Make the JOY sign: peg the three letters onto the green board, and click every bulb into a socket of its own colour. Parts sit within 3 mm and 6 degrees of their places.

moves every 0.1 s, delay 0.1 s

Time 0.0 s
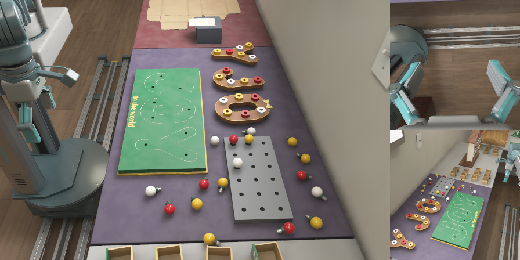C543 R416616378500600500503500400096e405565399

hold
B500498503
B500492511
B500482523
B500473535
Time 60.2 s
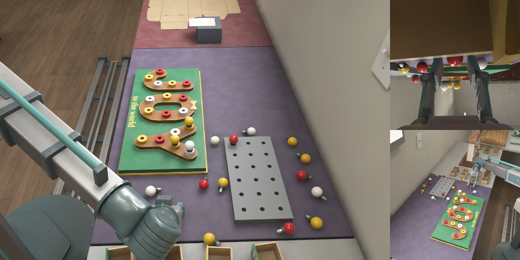C543 R483668358502571571400500504039e462622332

hold
hold
R500500500500500500462
hold
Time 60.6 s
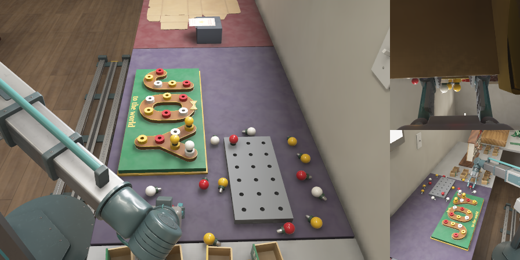C543 R483668358502571571400500504036e462623333

hold
hold
hold
hold
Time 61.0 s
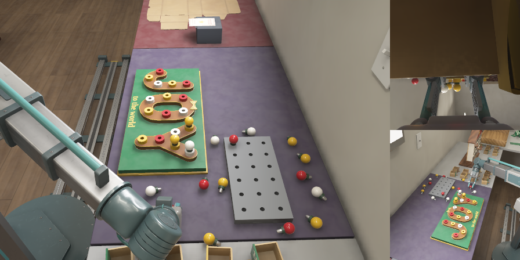C543 R483668358502571571400500504025e462623333

hold
hold
R500491500
R500483501499501500500
R499476506494502501500
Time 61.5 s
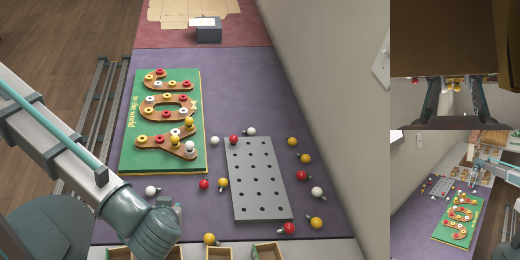C543 R483666358503571571400500504024e462621333

R497475514488503503500
R496476525481505506500
R494478534476507507500
R494481539473508507500
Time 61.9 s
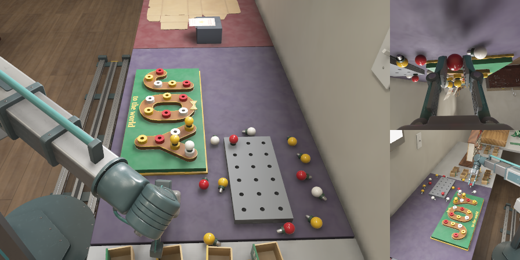C543 R482659363502581559400496508024e460608347

R493484542471508506500
R493486542471509506500
R493488543471509505500
R493489543472510504500
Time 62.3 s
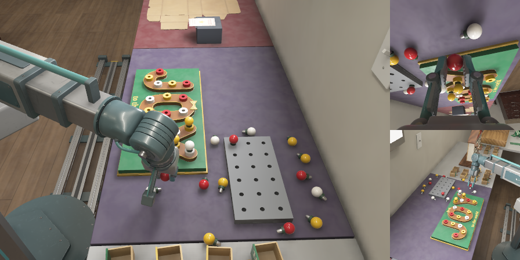C543 R479653379499597524403494522024e457597375

R493491544472509503500
R493492544471509502500
R493493545471509501500
R493495545471510500500
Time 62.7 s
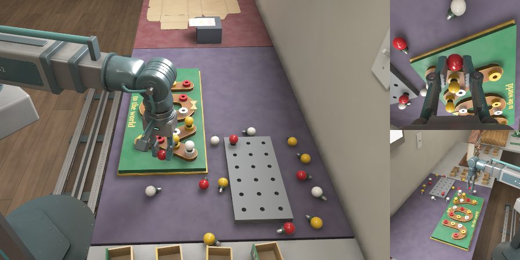C543 R477650395497599490406501533024e454593404

R493496544472510500500
R493499541473509500500
R494501537476508499500
R495504530481506499500
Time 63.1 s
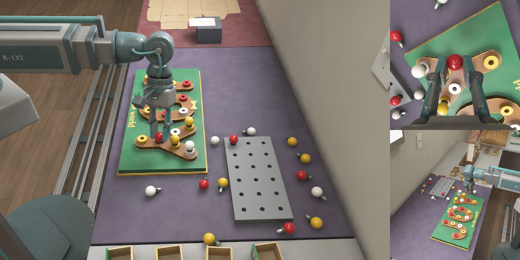C543 R475649408495592462409512541024e452596430

R496507522487504499500
R498506512493502500500
R499504505497501500500
hold
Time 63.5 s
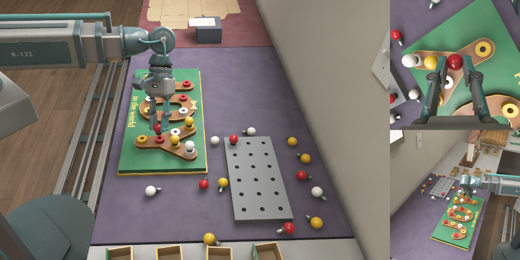C543 R473651415494585448411519542024e452600439

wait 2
R501501500
R501503500
R501505500
R500507500
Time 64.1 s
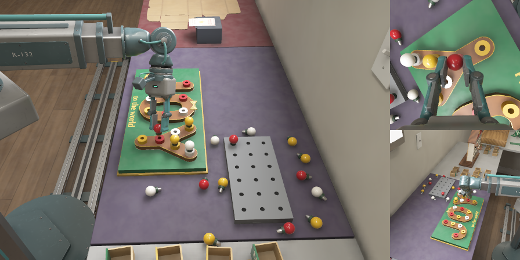C543 R474652415494585448412519542024e453601439

R500508500
R500510500
R500511499
R500512499
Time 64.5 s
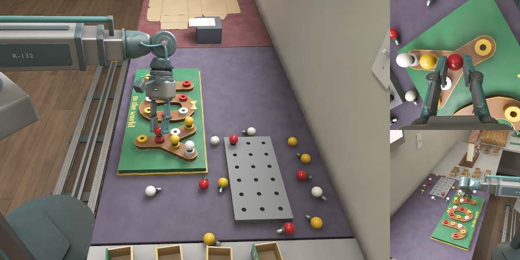C543 R474654415494585448412519542024e453604439

R500511498
R500511498
hold
hold
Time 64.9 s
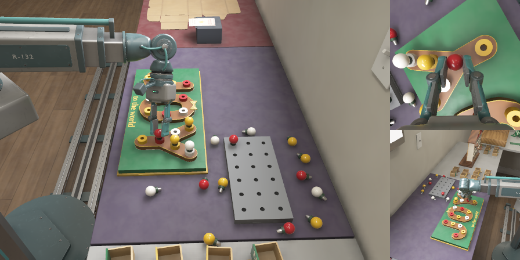C543 R474656415494585447412520542024e453605440

R500507499
R500503500
R500500500
R500498501
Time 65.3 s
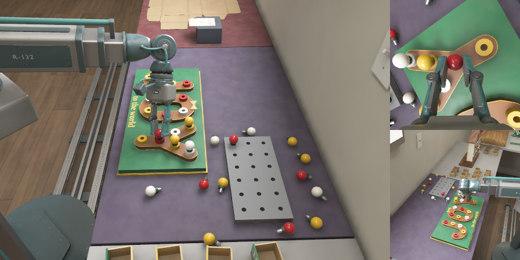C543 R474656415494585447412520542024e453605440

R500497500
hold
hold
hold
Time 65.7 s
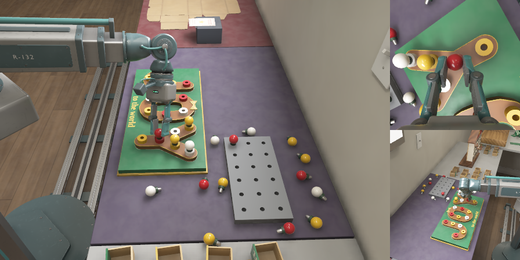C543 R474655415494585448412520542024e453604439

R500500501
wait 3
R500501501
R500502501500500500515
hold
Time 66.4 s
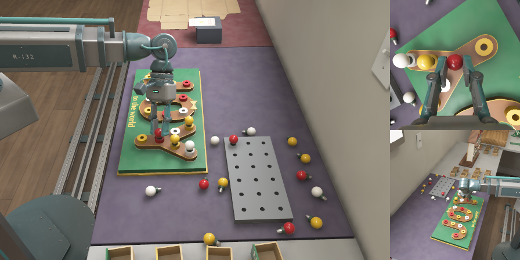C543 R474655415494585448412520542024e453604440

R500502500
hold
hold
hold
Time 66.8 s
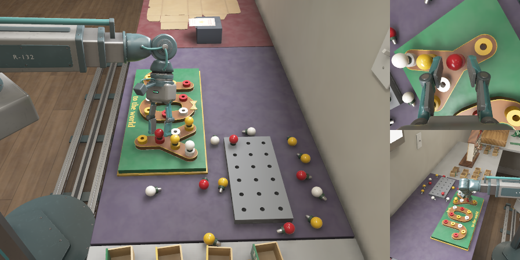C543 R474656415494585448412520542039e453605440

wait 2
R500491500
R500483499501500500500
R499477496507500497500
R498479491514501495500
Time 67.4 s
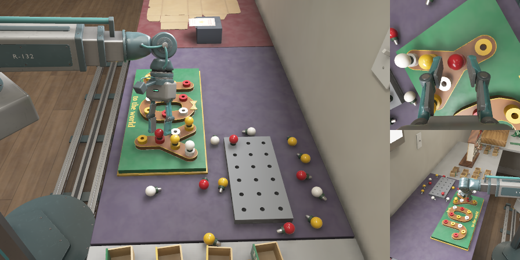C543 R474652415494586449411519542039e452601438

R496481480522502492500
R495483470527503490500
R493486458529505489500
R492490450529506488500
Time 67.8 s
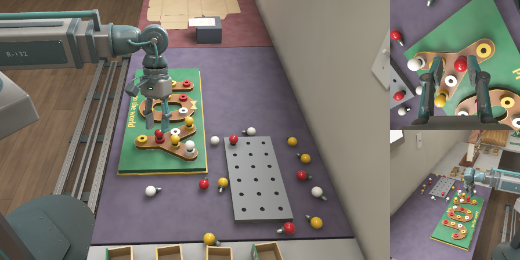C543 R472646407501596472414515549039e446591419

R492496442527507488500
R491502438525508488500
R492509439525508487500
R491515444525507484500
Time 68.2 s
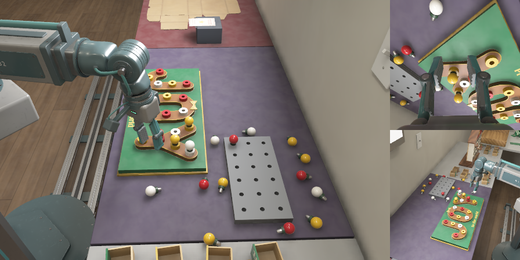C543 R469645385516598508422508562039e437590389

R492520455526506482500
R492522466526505480500
R495522477526504481500
R497521484524503483500
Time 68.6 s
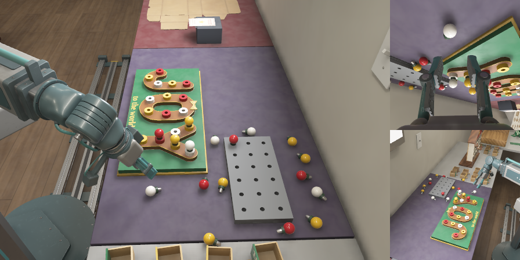C543 R467653372538586536427504568039e425602366

R498518491519502486500
R499515496514501490500
R499510499
hold
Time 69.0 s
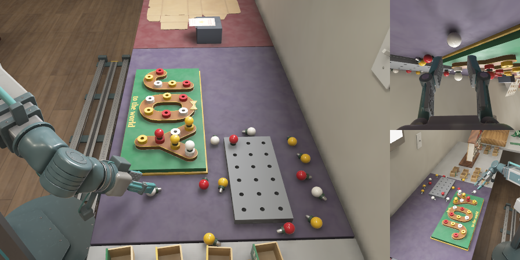C543 R466658369549572550428500570039e420613357

hold
R500500500500500500500
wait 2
R502507502
R504514503
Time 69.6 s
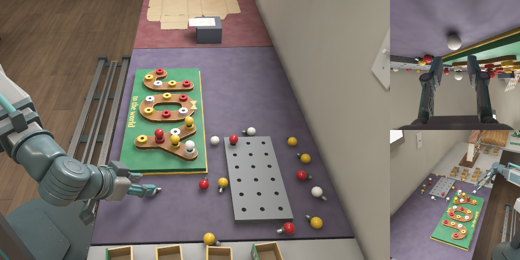C543 R466659369549571551428500570039e420613357

R506519504
R505520504
R504517504
R503515504
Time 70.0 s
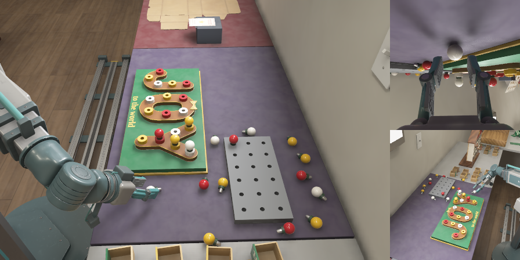C543 R468666371549571551428500570039e422619358

R503510503
R502507502
hold
hold
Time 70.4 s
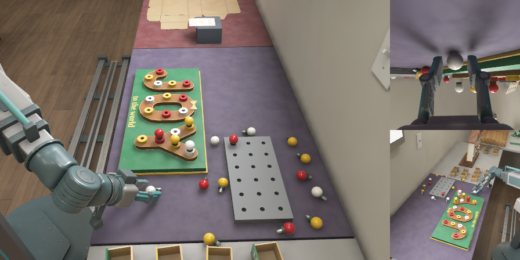C543 R469668372549571551428500570039e423621358

hold
R500500500500500500461
hold
hold
hold
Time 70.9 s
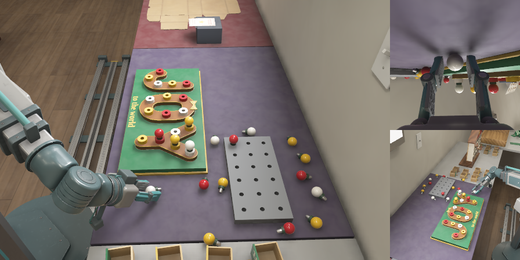C543 R469668372549571551428500570026e423621358

hold
hold
hold
hold
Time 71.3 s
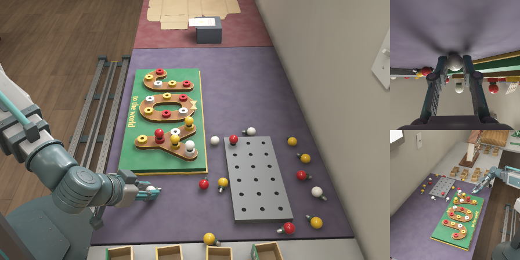C543 R469668372549571551428500570024e423621358

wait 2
R500491500
R500483500499500500500
R500476501494498502500
R501473504487496505500
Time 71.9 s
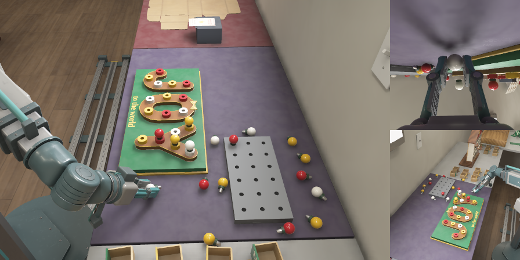C543 R469664372549572549428501569024e423617359

R503471510480493508500
R505469516475490510500
R507470524472487511500
R509471530472484511500
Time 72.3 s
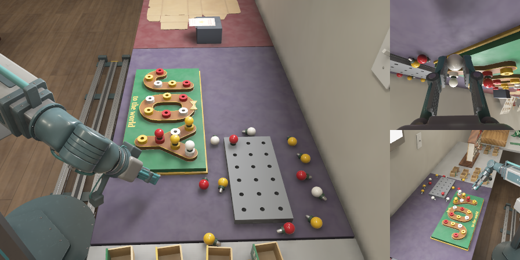C543 R470654377535588532420510560024e429601371

R512474539474481510500
R513477545476479510500
R515481552478476509500
R516484557480475509500
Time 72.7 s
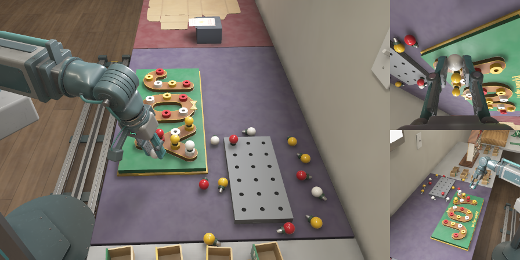C543 R475645394518598508406514531024e440591393

R517488561482473509500
R518491563483472509500
R518495563483472509500
R518499562483472509500
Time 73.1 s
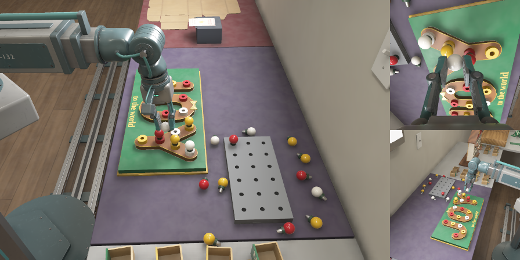C543 R480642412508599493400508500024e451587417

R517502560482474510500
R516505557480476511500
R514508552479479513500
R513511547477481515500
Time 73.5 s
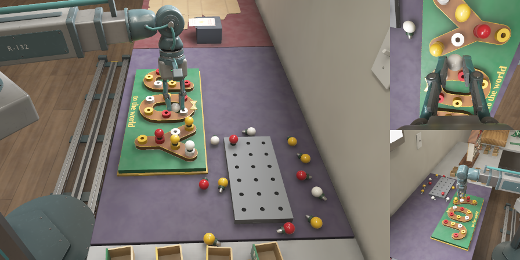C543 R486644434500595467406489469024e461589444

R511514539478484515500
R509515532479487514500
R506516522483491512500
R504514514488494509500
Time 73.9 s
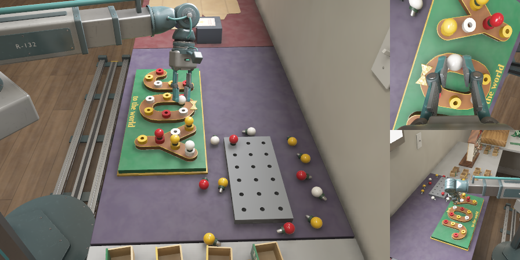C543 R489648444493584447414468461024e470599465

R502510507
hold
hold
R500500500500500500500
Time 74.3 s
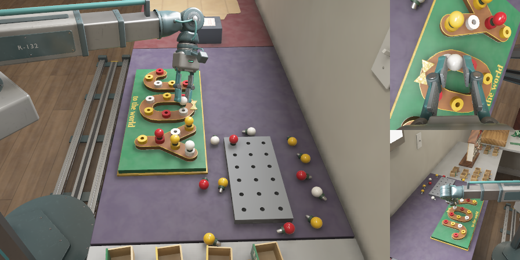C543 R489651446490581442417462460024e472603469

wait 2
R500502499
R500503499
R500505499
R500507500
R500509500
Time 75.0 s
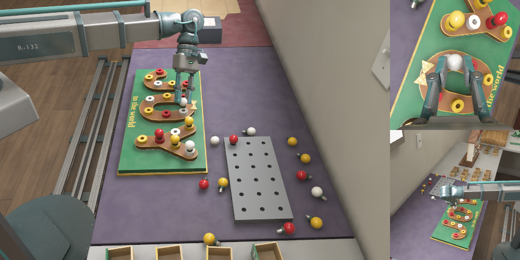C543 R489652446490581442417462460024e472604469

R500510500
R500511500
R500512499
R500511498
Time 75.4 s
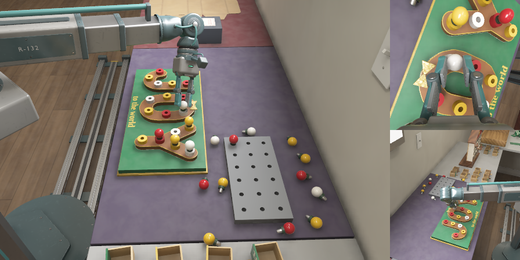C543 R489655446491581442416462460024e472607469

R500511498
hold
hold
R500507498
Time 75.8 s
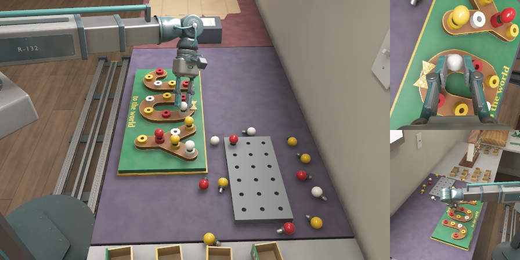C543 R489656446491580441416462461024e472607470

R500503499
R500501500
R500498500
hold
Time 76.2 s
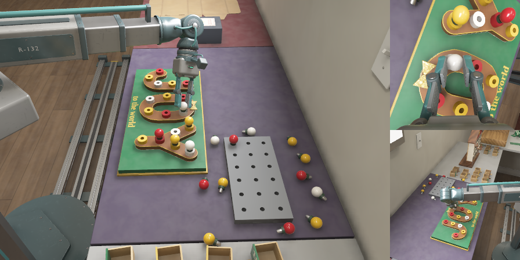C543 R489655446491581442416462461024e472607469

hold
R500498500
hold
hold
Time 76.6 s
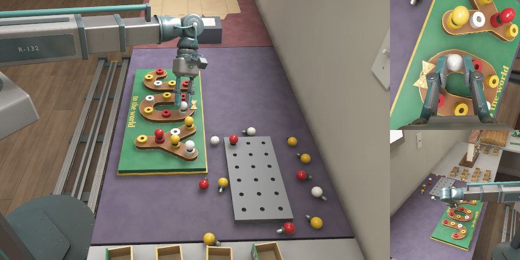C543 R489655446491581442416462460024e472606469

hold
R500501500
R500502500500500500515
hold
hold
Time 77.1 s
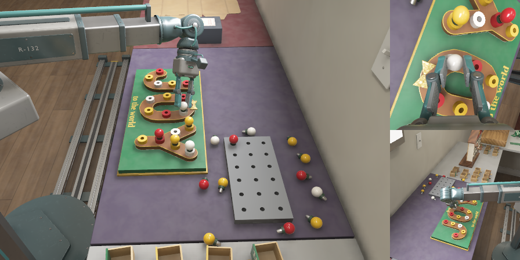C543 R489655446491581442416462460038e472607469

hold
hold
hold
R500492500
R502483499501500500500
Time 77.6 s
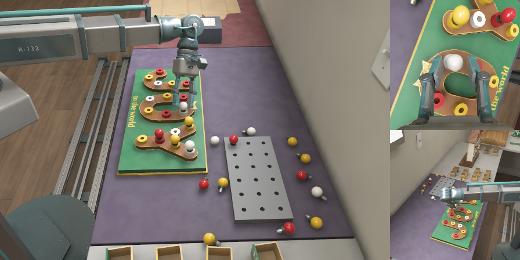C543 R489655446491581442416462460039e472606469

R508476493505500499500
R517475485509500499500
R529480475514500498500
R539487467518500497500
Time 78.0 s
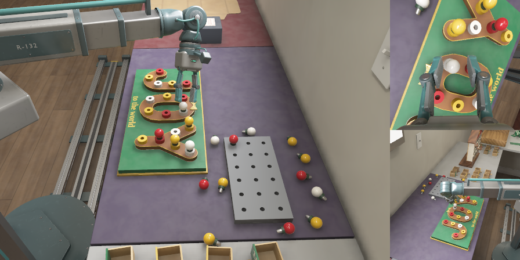C543 R496646440492587452416468456039e476597462

R545494461521500496500
R547499459522500496500
R547503459522500496500
R546507460521500496500
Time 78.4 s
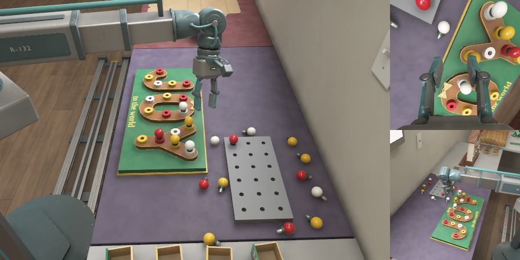C543 R510646428495596473415482451039e488591440

R544510462520500496500
R539512466518500496500
R530514474515500497500
R520514482510500498500
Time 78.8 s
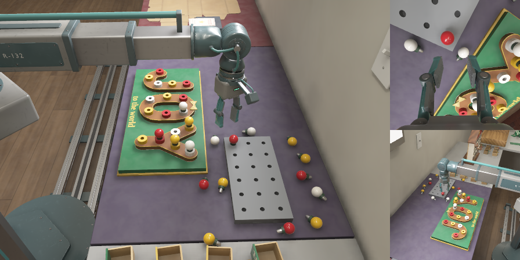C543 R524650416499600495414496448039e500593419

R510511491506500499500
hold
R501501499
hold
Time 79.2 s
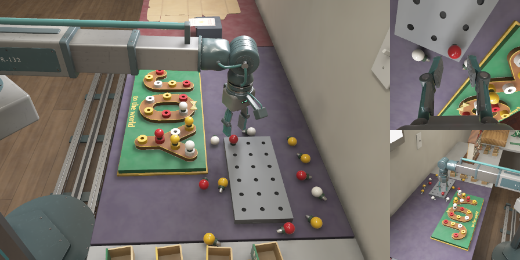C543 R527652414500600501414500448039e502595415

hold
R500507500
R500515500
R501521500499500499500
R501521500
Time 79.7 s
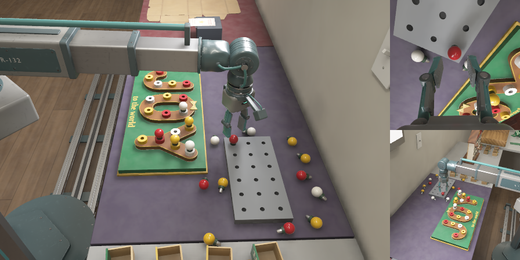C543 R527655414500600500414500448039e502598415

R500519501
R500515501
R500511500
R500507500
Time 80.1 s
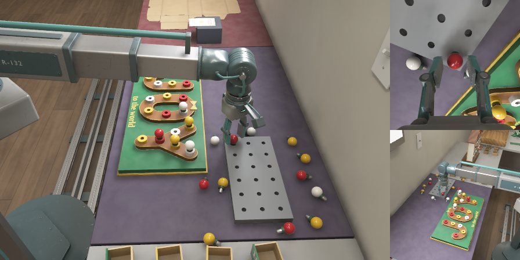C543 R527661414501600500414500448039e502603415

hold
hold
R500500500501500500461
hold
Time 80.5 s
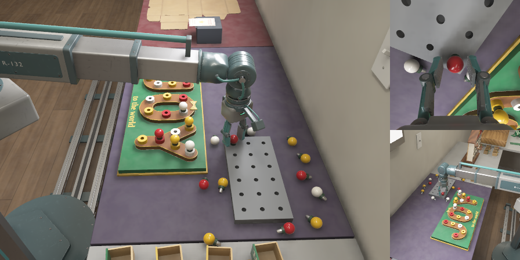C543 R527663414501600500414500448039e501604415

hold
hold
hold
hold
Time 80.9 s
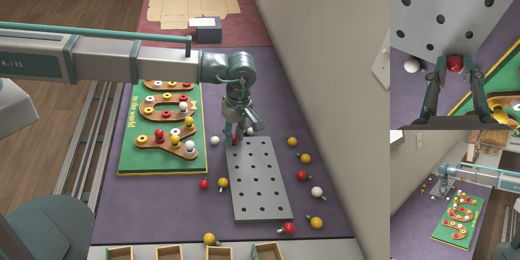C543 R527663414501600500414501448025e501604415

hold
hold
hold
hold
R500489500
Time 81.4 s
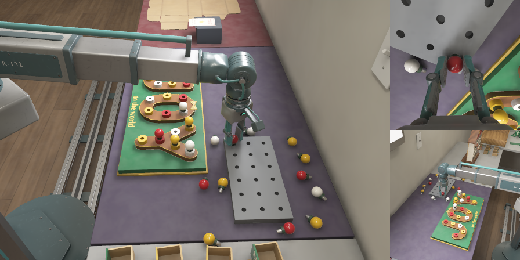C543 R527663414501600500414501448024e501604415

R499478501
R493470508
R486471518
R476475531
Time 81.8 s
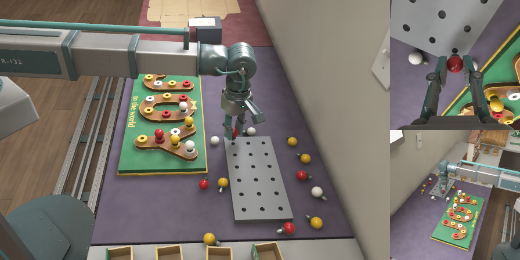C543 R524653418501600500414501448024e500597417

R468481540
R463486547
R461490549
R461493550
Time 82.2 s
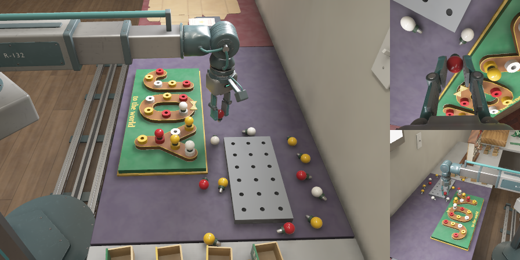C543 R511648433501600500414501448024e488592429

R461495550
R461497550
R462500549
R464502546
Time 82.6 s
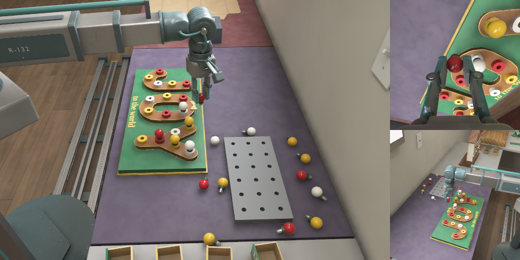C543 R500647448501600500414501448024e475591443

R467505542
R474508533
R482510524
R490508513
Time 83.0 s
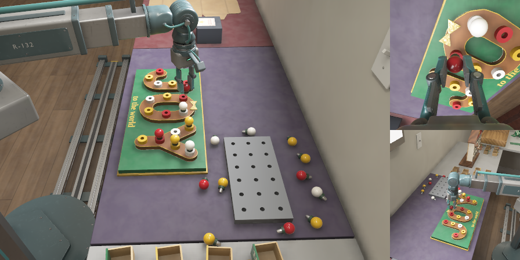C543 R489650461501600500414501448024e465593453

hold
hold
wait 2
R500501500
R500503500
